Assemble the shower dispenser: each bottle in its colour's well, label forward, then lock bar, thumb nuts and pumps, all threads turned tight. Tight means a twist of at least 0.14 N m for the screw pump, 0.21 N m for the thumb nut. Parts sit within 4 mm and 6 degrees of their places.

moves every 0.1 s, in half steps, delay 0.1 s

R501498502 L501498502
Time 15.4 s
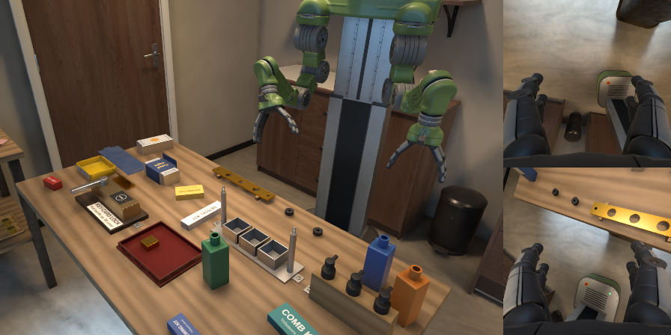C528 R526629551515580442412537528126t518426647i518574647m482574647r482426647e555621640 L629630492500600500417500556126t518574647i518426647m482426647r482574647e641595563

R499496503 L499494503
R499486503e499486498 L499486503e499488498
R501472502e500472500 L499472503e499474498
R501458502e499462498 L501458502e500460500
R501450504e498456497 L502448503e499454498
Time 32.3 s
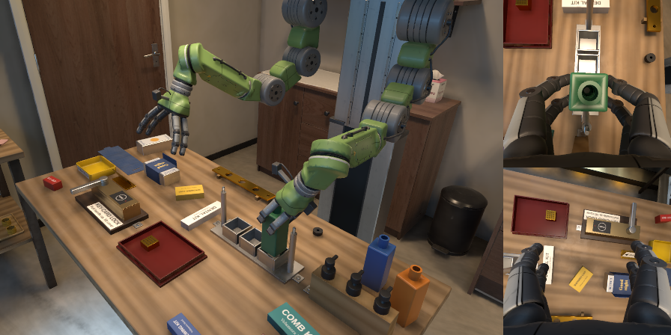C528 R437611494462588472421486560126t518426647i518574647m482574647r482426647e517588554 L519637434465586536570499571045t518532646i518472646m482471646r482531646e589584472

L501508501
L501508501
L501510501
L501510501
L501508501
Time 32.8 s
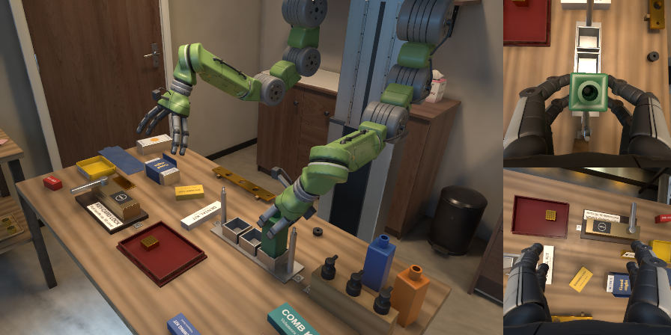C528 R437611494462588472421486560126t518426647i518574647m482574647r482426647e517588554 L519640434465586536570499571045t518532646i518472646m482471646r482531646e589585472

L503508503
L503510503
L501510501
L501508501
L501510501
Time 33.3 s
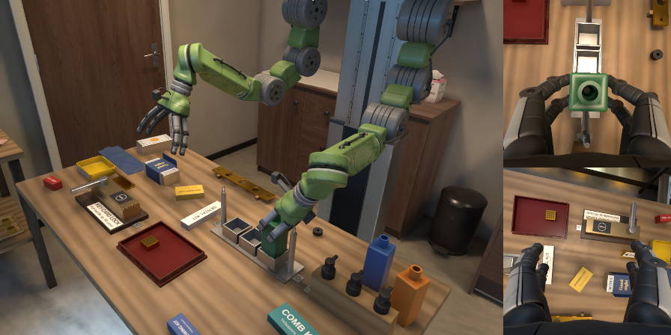C528 R437611494462588472421486560126t518426647i518574647m482574647r482426647e517588554 L519643434465586536570499571045t518532646i518472646m482471646r482531646e589586472

L501510501
L501508501
hold
hold
Lt500490498i500517495m500518495r500478493
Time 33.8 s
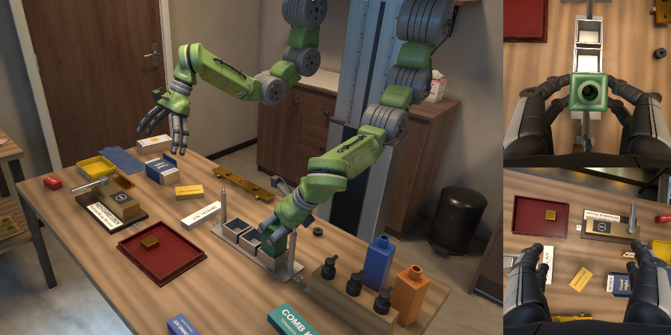C528 R437611494462588472421486560126t518426647i518574647m482574647r482426647e517588554 L519645434465586536570499571045t518532646i518472646m482471646r482531646e589586472

Lt500496500i500507499m500507499r500491499
Lt500501500i500499500m500499500r500501500
Lt500501500i500499500m500499500r500501500
Lt500502500i500498500m500498500r500501500
Lt500502500i500498500m500498500r500502500
Lt500505500i500494500m500494500r500506500
Li500493500m500493500
Lt500502500i500494500r500504500
Lt500501501
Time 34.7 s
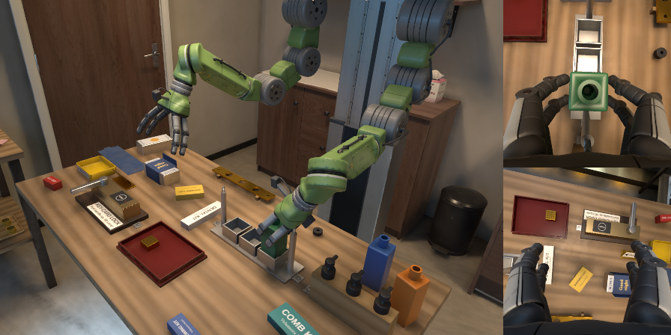C528 R437611494462588472421486560126t518426647i518574647m482574647r482426647e517588554 L519645434465586536570499571059t518539646i518464646m482463646r482538647e589586472

hold
hold
L501480501
L503458500
L514436494496500499500
L531424485491502494500
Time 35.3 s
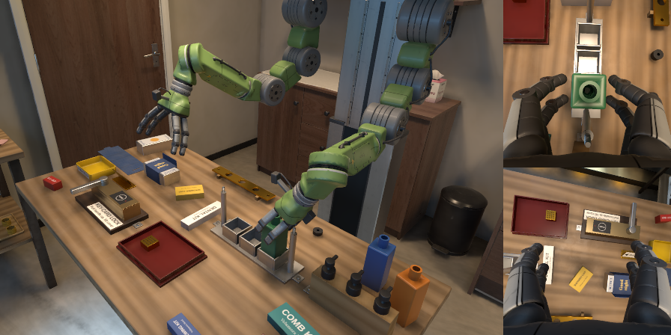C528 R437611494462588472421486560126t518426647i518574647m482574647r482426647e517588554 L519640434465586536570499571061t518539647i518462646m482462646r482539647e589584473

L559442468484506487500
L584468454477508483500e520492500
L598484445473510482500e523502503
L601490442473510479500e523504503
L600492444473510479500e518508501
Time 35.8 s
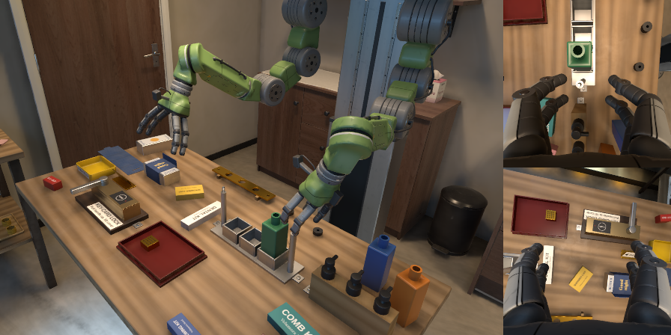C528 R437611494462588472421486560126t518426647i518574647m482574647r482426647e517588554 L536629424476594522574503567061t518539647i518462646m482462646r482539647e594582474

L601492445473512476500
L601492445473512476500
L601494445473510476500
L601498445473510476500
L598502445476510476500
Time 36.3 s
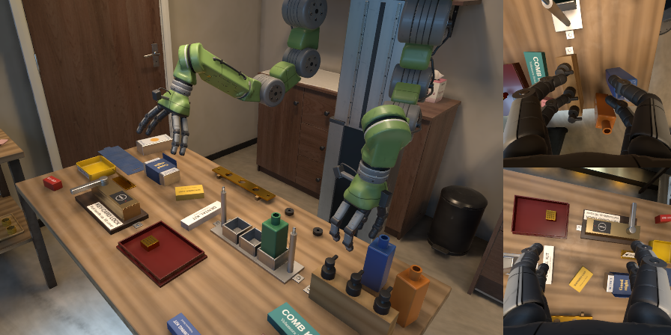C528 R437611494462588472421486560126t518426647i518574647m482574647r482426647e517589554 L566627406498600497581504558061t518539647i518462646m482462646r482539647e601586475

L593506448480508480500
L584508454484506485500
L566508464490504490500
L546506475494502494500
L525502488
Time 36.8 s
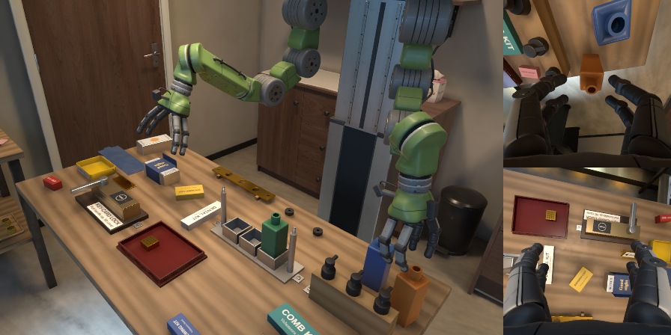C528 R437611494462588472421486560126t518426647i518574647m482574647r482426647e517589554 L586629394510598483585501553061t518539647i518462646m482462646r482539647e604590474

hold
L501498501
hold
hold
hold
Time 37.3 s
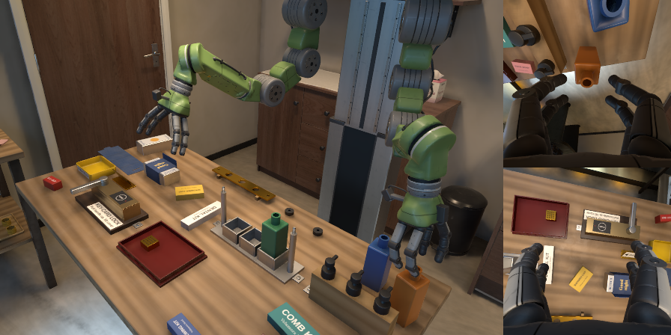C528 R437611494462588472421486560126t518426647i518574647m482574647r482426647e517589554 L589629392511598482585500553061t518539647i518462646m482462646r482539647e605591474

hold
hold
L499498501
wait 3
L503518503
L503540503
L501556501
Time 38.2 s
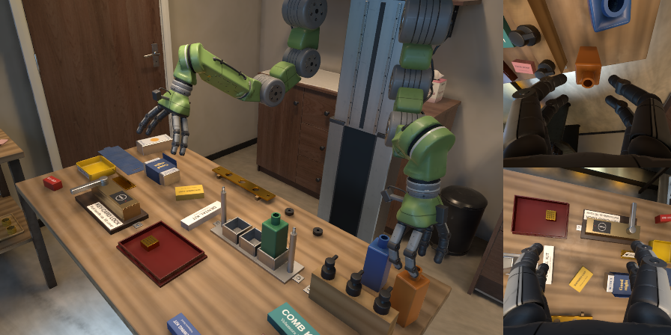C528 R437611494462588472421486560126t518426647i518574647m482574647r482426647e517589554 L589631392511598482585500553061t518539647i518462646m482462646r482539647e605591474

L501560501500500500500
L500556503
L500546503
L500526503
hold
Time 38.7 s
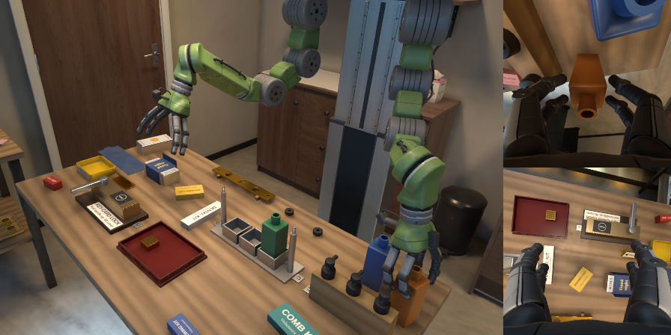C528 R437611494462588472421486560126t518426647i518574647m482574647r482426647e517589554 L589646392511598483585500553061t518539647i518462646m482462646r482539647e606595476

L503498503
hold
hold
hold
L499498501t500494500i500506501m500506501r500494500
Lt500489500i500510501m500510501r500489500
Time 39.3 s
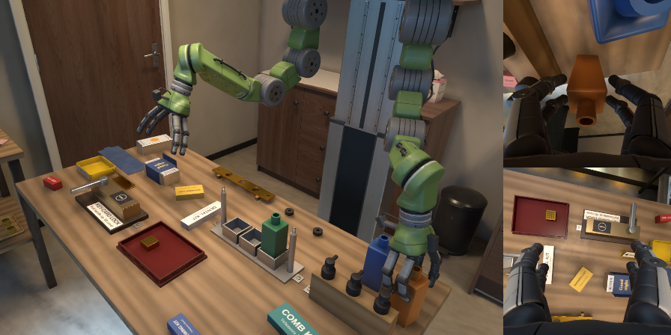C528 R437611494462588472421486560126t518426647i518574647m482574647r482426647e517589554 L589647392511598482585500553061t518539647i518462646m482462646r482539647e606596476

Lt500495499i500507499m500507499r500493499
Lt500499500i500501500m500501500r500499500
Lt500496499i500506499m500505499r500495499
Lt500488498i500516497m500516497r500484497
Lt500482495i500525493m500525493r500475493
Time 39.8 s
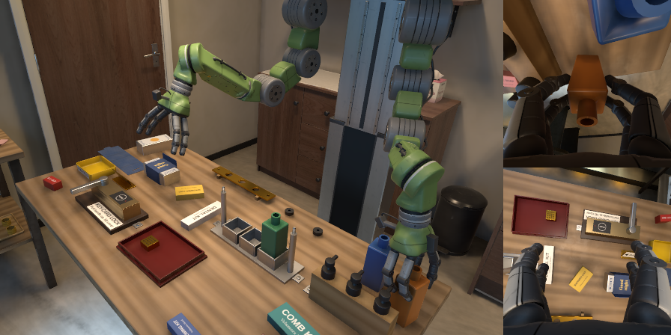C528 R437611494462588472421486560126t518426647i518574647m482574647r482426647e517589554 L589647392511598482585500553046t518531647i518469647m482469647r482531646e606596476

Lt500481495i500526492m500526492r500474492
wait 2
L500476503
L500452503
L493426507
L483408514
L471398522
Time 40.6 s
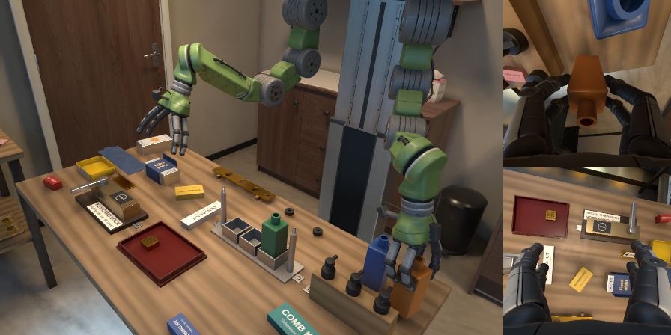C528 R437611494462588472421486560126t518426647i518574647m482574647r482426647e517589554 L588638392511598482585500553044t518530646i518470646m482470646r482530646e605593475

Re499498499 L462400527501498499500e479468488
L447410535501496499500
Re499502499 L434426542500494500500e475448506
L422450555501492501500
L413470561503492500500
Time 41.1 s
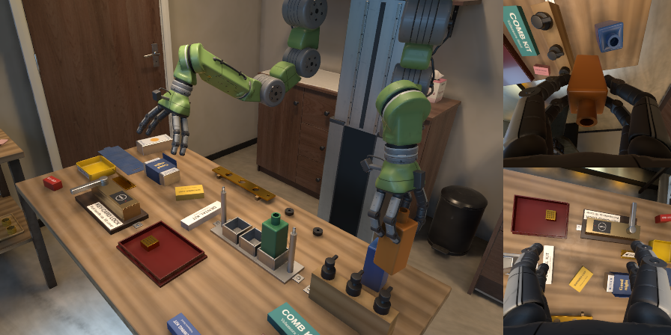C528 R437611494462588472421486560126t518426647i518574647m482574647r482426647e516589554 L576614400512598482583500555044t518530646i518470646m482470646r482530646e600583475

L410480563503492500500
L409482562500490500500
L409484562500490500500
L409484562501492501500
L410484563501492501500
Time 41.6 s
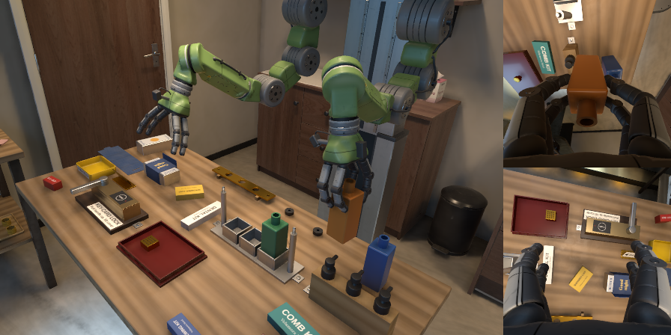C528 R437611494462588472421486560126t518426647i518574647m482574647r482426647e516589554 L549607418514598484578499563044t518530646i518470646m482470646r482530646e590571481

L410486563501492501500
Re499502499 L410488561500492503500e455458509
L410492561500492503500
L410500563501492501500
L413510561501494501500
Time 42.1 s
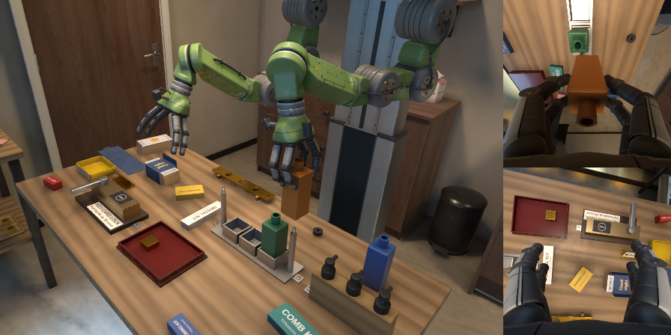C528 R437611494462588472421486560126t518426647i518574647m482574647r482426647e516589554 L524605435515598485573499569044t518530646i518470646m482470646r482530646e577561484

L426538550
L443568542
L465588527499500501500
L480592514
L490578507
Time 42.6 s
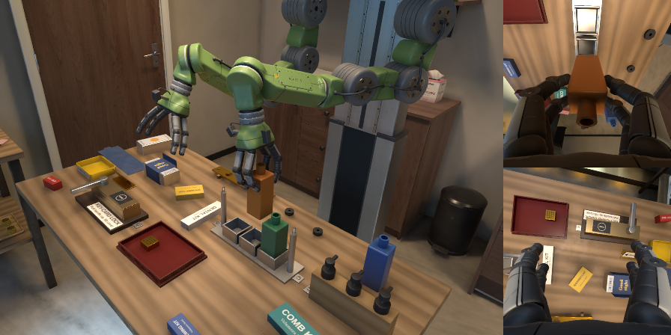C528 R437611494462588472421486560126t518426647i518574647m482574647r482426647e516589554 L508618446516598485571499570044t518530646i518470646m482470646r482530646e569565486

L496556504
L500530503
hold
hold
hold
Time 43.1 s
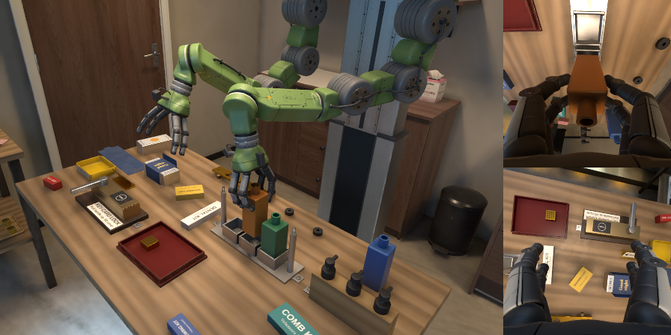C528 R437611494462588472421486560126t518426647i518574647m482574647r482426647e516589554 L506631447515598485571500570044t518530646i518470646m482470646r482530646e568570486

hold
L504500499
hold
hold
hold
L504500501
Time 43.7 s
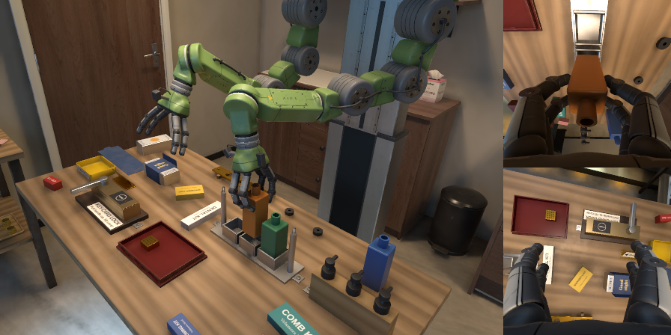C528 R437611494462588472421486560126t518426647i518574647m482574647r482426647e516589554 L506631447515598485571500570044t518530646i518470646m482470646r482530646e568571486

L506504500501500501500
L506508500
L503510500
L503510500
L504510501
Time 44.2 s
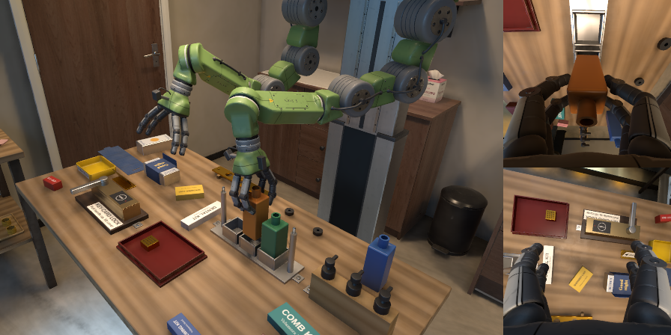C528 R437611494462588472421486560126t518426647i518574647m482574647r482426647e516589554 L506633447515598486571500570044t518530646i518470646m482470646r482530646e569572486

L504510501
L501508501
L501508501
L503510500
L503510500
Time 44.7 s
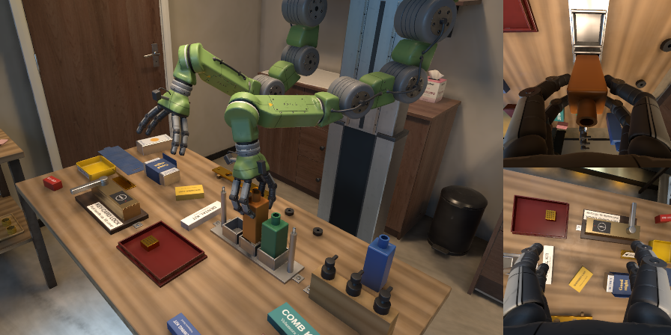C528 R437611494462588472421486560126t518426647i518574647m482574647r482426647e516589554 L506637447515598486571500570044t518530646i518470646m482470646r482530646e569573486

L503510500
L504510501499500501500
L504508501
L503508503
L501510501
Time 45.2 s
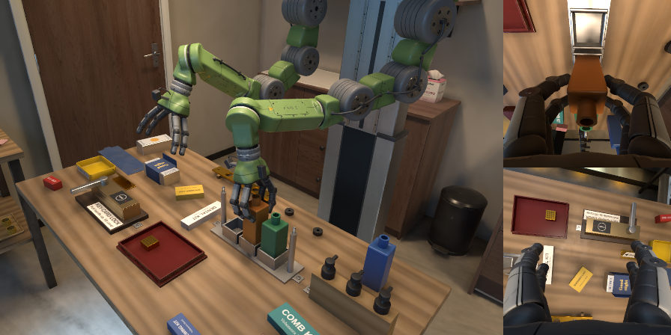C528 R437611494462588472421486560126t518426647i518574647m482574647r482426647e516589554 L507639447514598485571500570044t518530646i518470646m482470646r482530646e569574486

L503510500
L503510500
L503510500
L503510500
L501508501
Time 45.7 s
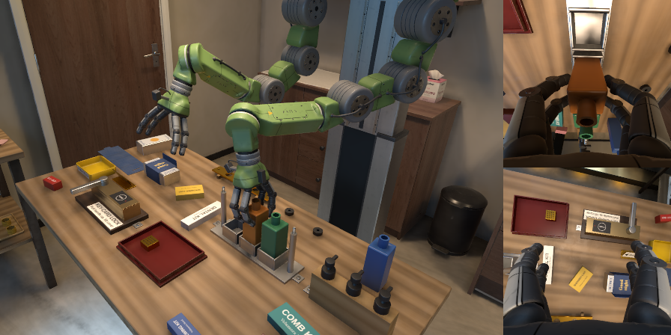C528 R437611494462588472421486560126t518426647i518574647m482574647r482426647e516589554 L507643447514598485571500570044t518530646i518470646m482470646r482530646e569575486

L501508501
L503510500e497510497
hold
hold
hold
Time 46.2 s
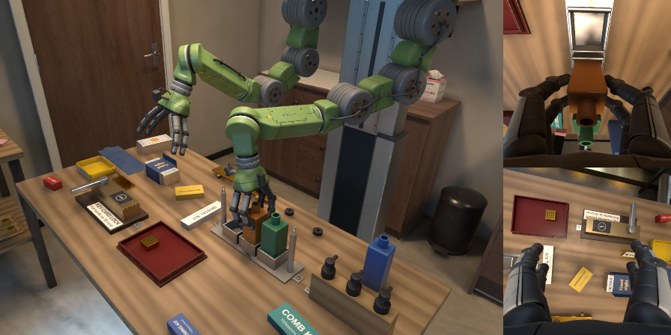C528 R437611494462588472421486560126t518426647i518574647m482574647r482426647e516590554 L506645447514598485571500570044t518530646i518470646m482470646r482530646e569577486

hold
L503500503t500488497i500518495m500517495r500484496
Lt500497499i500504499m500504499r500496499
Lt500501500i500499500m500499500r500501500
L503500500t500501500i500499500m500499500r500501500
Lt500502500i500499500m500499500r500502500
Lt500502500i500498500m500498500r500502500
Lt500507500i500493500m500493500r500507500
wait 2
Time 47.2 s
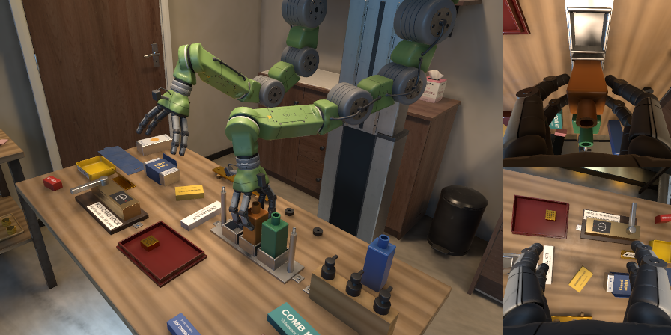C528 R437611494462588472421486560126t518426647i518574647m482574647r482426647e516590554 L506645447514598485571500570053t518535646i518465647m482465646r482534646e569577486

Li500498500m500498500
hold
hold
L503480500t500504500i500496500m500496500r500504500
L506458500501500501500t500509500i500491500m500491500r500510500
L515436496504498504500t500514500i500486500m500486500r500515500
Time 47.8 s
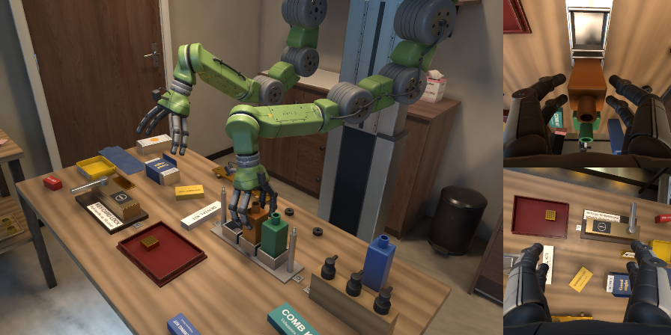C528 R437611494462588472421486560126t518426647i518574647m482574647r482426647e516590554 L506642447514598485571500570066t518541646i518459647m482459647r482541646e569577486

L531426488507498507500t500512500i500488500m500488500
L563436475513498513500i500492500m500492500
L593456462519498518500r500503500
L610474456523498522500
L614486452524498524500e582516493
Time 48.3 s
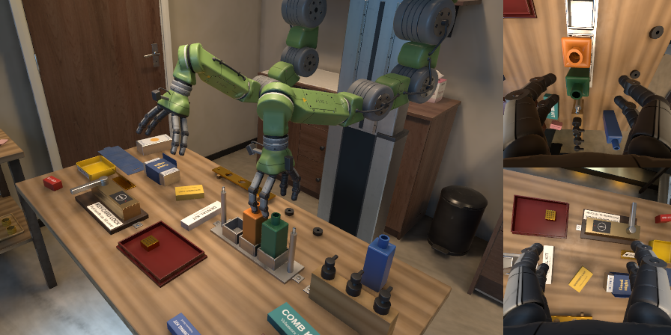C528 R437611494463588472421486560126t518426647i518574647m482574647r482426647e516590554 L521627441502600496570501571093t518555647i518446647m482446647r482554646e582574485

L614498452523498522500
L611504455523498522500
L610506456523498522500
L611508458523498522500
L613508456524498521500
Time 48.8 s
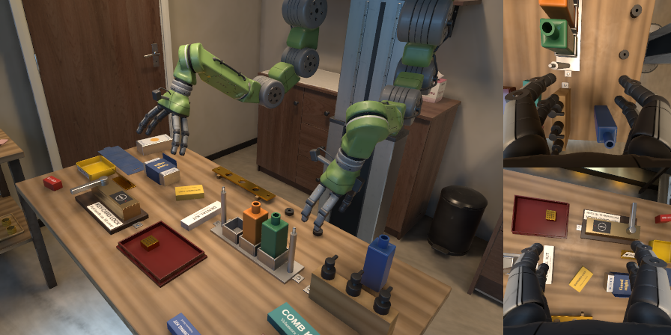C528 R437611494462588472421486560126t518426647i518574647m482574647r482426647e516590554 L551627429479596518569501573093t518555647i518445647m482445647r482555647e601577484

L610508456524498521500
L603506458519498518500
L591506463513498513500
L569504475507500507500
L548502485
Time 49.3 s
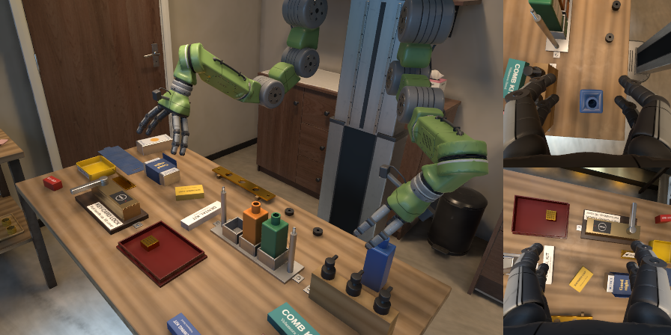C528 R437611494462588472421486560126t518426647i518574647m482574647r482426647e516590554 L577629418463586534567500574093t518555647i518445647m482445647r482555647e610573474

Re504486501 L523500494e504508490
L507498501e501510496
Le499502499
L500500503
hold
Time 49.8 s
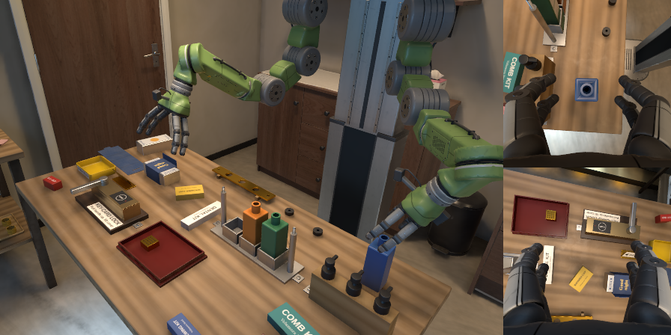C528 R437611494462588472421486560126t518426647i518574647m482574647r482426647e517588554 L582629416463586534568500574093t518555647i518445647m482445647r482555647e612574472

hold
hold
L499498504
hold
hold
hold
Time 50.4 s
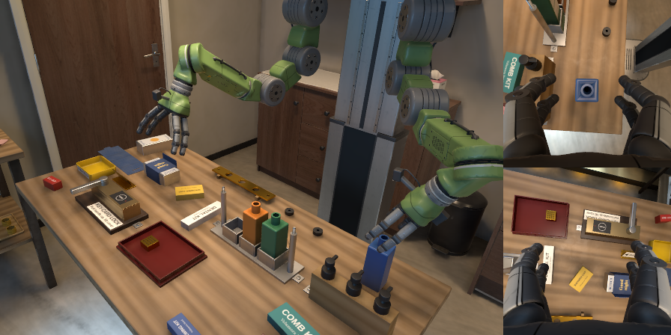C528 R437611494462588472421486560126t518426647i518574647m482574647r482426647e517588554 L581629416463586534568500574093t518555647i518445647m482445647r482555647e612574472

L500518503t500492500i500505500m500505500r500494500
L500538503t500486500i500511500m500511500r500489500
L501554501i500511500m500512500r500488500
L501560501i500511500m500512500r500488500
L501556501i500512500m500512500r500488500
L500544503499498499500t500498500i500512500m500512500r500488500
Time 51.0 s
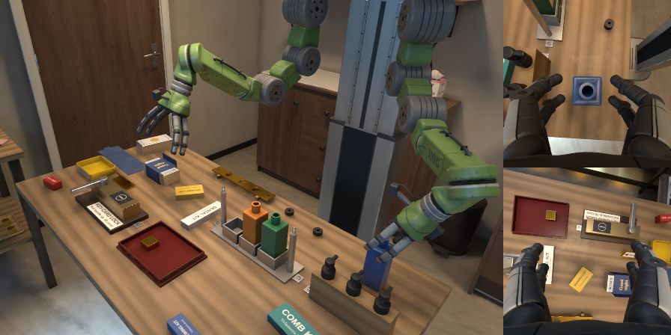C528 R437611494462588472421486560126t518426647i518574647m482574647r482426647e517588554 L581640416463586535568499574069t518541647i518457647m482457647r482542647e612580471

L500524503t500495500i500512500m500511500r500489500
Lt500490500i500505500m500505500r500495500
Lt500495500m500501500r500499500
Li500507498m500507498r500493498
Lt500494498i500516496m500517496r500483496
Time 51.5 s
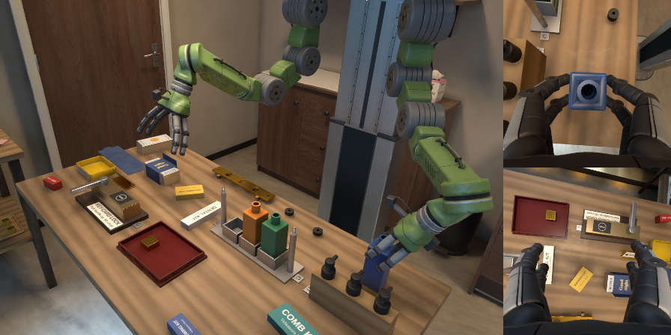C528 R437611494462588472421486560126t518426647i518574647m482574647r482426647e517588554 L581647416463587534567499574049t518533647i518469647m482468647r482532647e612583472

Lt500487496i500524492m500525492r500474492
Lt500486497i500523493m500524493
Lt500487497r500473492
L501496501m500523493
L501476501i500521493
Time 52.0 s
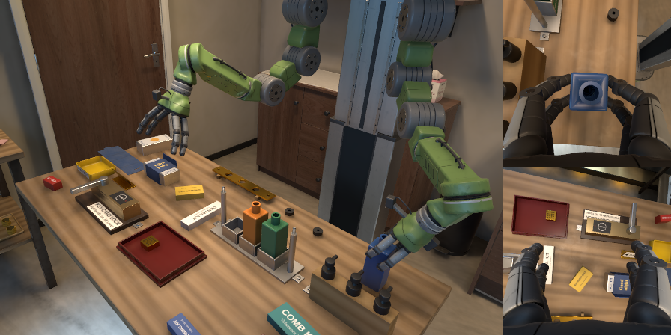C528 R437611494462588472421486560126t518426647i518574647m482574647r482426647e517588554 L581647416463587534567499574045t518533646i518472646m482471646r482531646e612583472

L497454503
L479432513
L456422525
L435424535
L420436542501502501500
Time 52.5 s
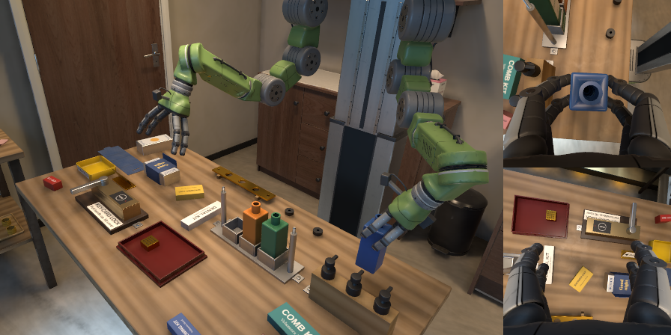C528 R437611494462588472421485560126t518426647i518574647m482574647r482426647e517588554 L575632419463587533567500574045t518533646i518472646m482471646r482531646e611577474

L411444545501502501500e476484519
L409448545e475494514
L409450545501502501500e473496510
L409450545501502501500e472496506
Re500494500 L407450547e469496500
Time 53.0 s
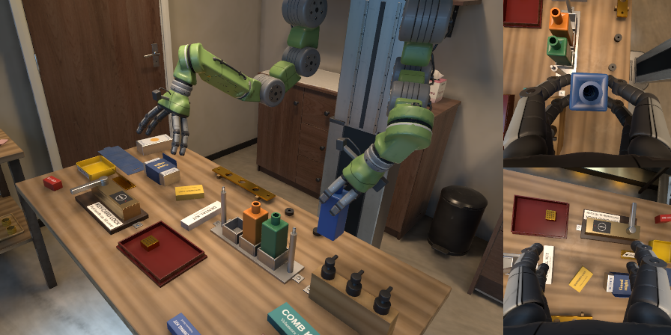C528 R437611494462588472421486560126t518426647i518574647m482574647r482426647e516589554 L551617431464587534568499573045t518533646i518472646m482471646r482531646e605572480

L407450546500502500500e467494499
L409454548e465490496
L409460548e460490495
L404470547501500501500e456492494
L403482548501502501500
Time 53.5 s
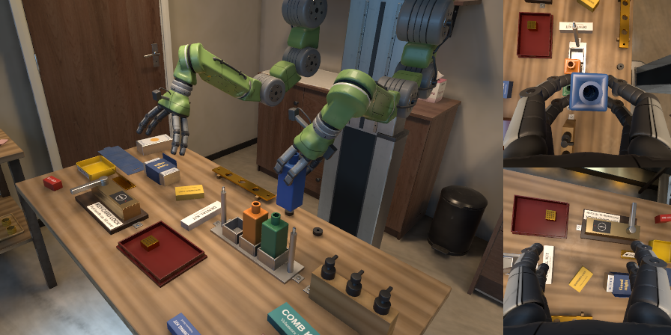C528 R437611494462588472421486560126t518426647i518574647m482574647r482426647e517589554 L522605445465587535569499572045t518533646i518472646m482471646r482531646e593570480

L402494549
L403508548
L417538542
L435568532
L458590523
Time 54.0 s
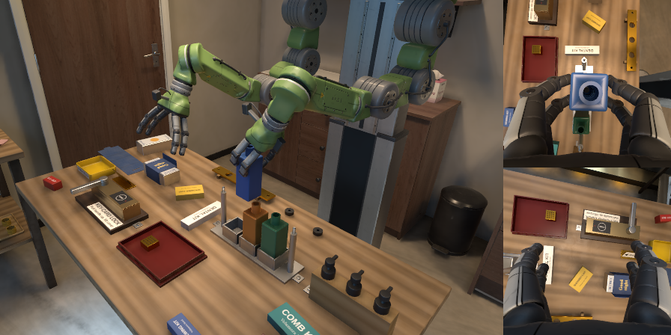C528 R437611494462588472421486560126t518426647i518574647m482574647r482426647e517589554 L500610456466587536570498572045t518533646i518472646m482471646r482531646e582570480

L476594513
L489580506
L496558501
L500530500
hold
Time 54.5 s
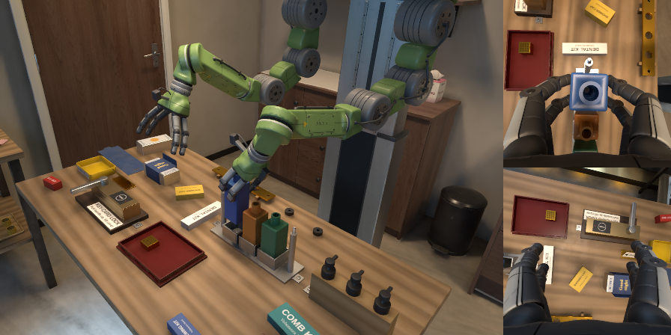C528 R437611494462588472421486560126t518426647i518574647m482574647r482426647e517589554 L494631459465587536570498572045t518533646i518472646m482471646r482531646e579579481

L504500501500500500500
hold
hold
L503502500
L503508500
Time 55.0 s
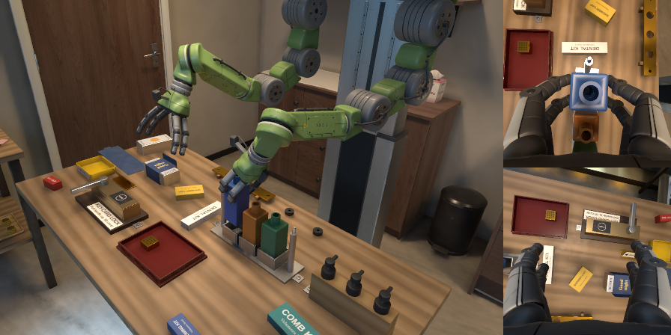C528 R437611494462588472421486560126t518426647i518574647m482574647r482426647e517589554 L494631459465587536570498572045t518533646i518472646m482471646r482531646e579579481

L503510500
L503510500
L504508501500500497500
L504510501
L501510501
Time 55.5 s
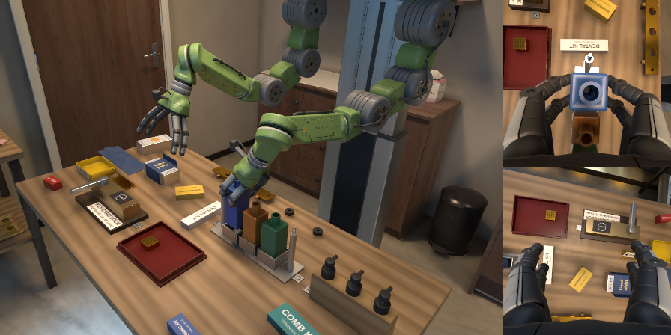C528 R437611494462588472421486560126t518426647i518574647m482574647r482426647e517589554 L494634458467587536570497572045t518533646i518472646m482471646r482531646e579580480

L501510501
L504510501
L504510501
L503508500
L501508501
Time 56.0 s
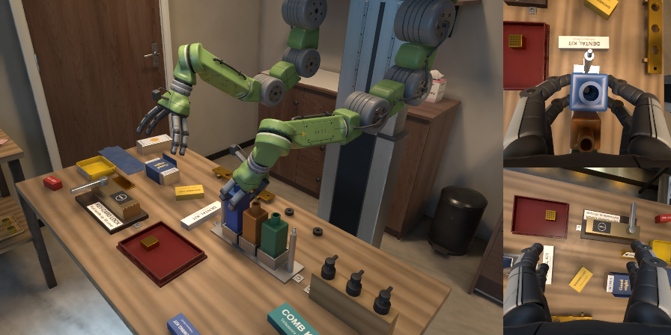C528 R437611494462588472421486560126t518426647i518574647m482574647r482426647e517589554 L494637459467587536570497572044t518533646i518472646m482471646r482531646e579581480

L501510501
L501510501
L503510500
L503510500
L503510500
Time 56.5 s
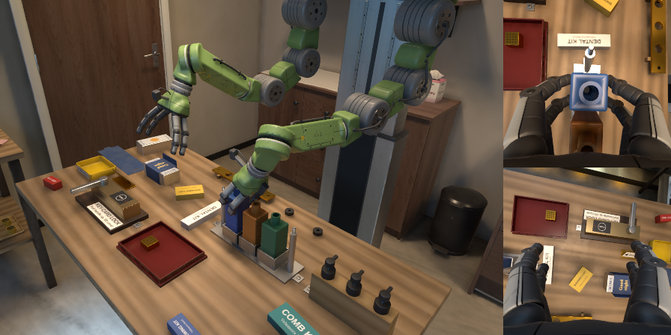C528 R437611494462588472421486560126t518426647i518574647m482574647r482426647e517589554 L494640458467587536570497572045t518533646i518472646m482471646r482531646e579582480

L503508500
L503508503
L503510503
L501510501
L503510500
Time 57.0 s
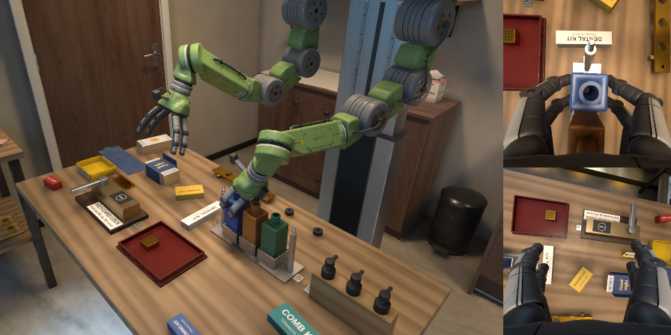C528 R437611494462588472421486560126t518426647i518574647m482574647r482426647e517589554 L494643459467587536570497572044t518533646i518472646m482471646r482531646e579583480

L503508500
L503504500
hold
L501500501500498500500
hold
hold
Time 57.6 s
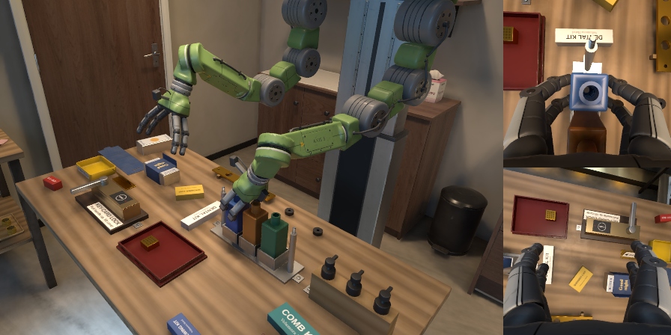C528 R437611494462588472421486560126t518426647i518574647m482574647r482426647e517589554 L494645458467587536569497572044t518533646i518472646m482471646r482531646e579583480

Lt500491498i500516496m500518495r500479494
Lt500497500i500505499m500506499r500493499
Lt500501500i500499500m500499500r500501500
Lt500501500i500499500m500499500r500501500
Lt500502500i500498500m500498500r500501500
Lt500502500i500498500m500498500r500502500
Lt500505500i500493500m500493500r500506500
Lt500504500i500492500m500493500
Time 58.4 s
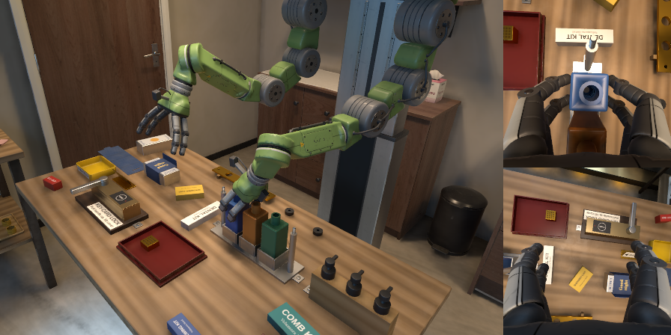C528 R437611494462588472421486560126t518426647i518574647m482574647r482426647e517589554 L494645458467587536569497572051t518536646i518469646m482468646r482534646e579583480

Lt500502500r500504500
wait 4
Li500499500
L504500501i500499500
Li500499501
L503498500
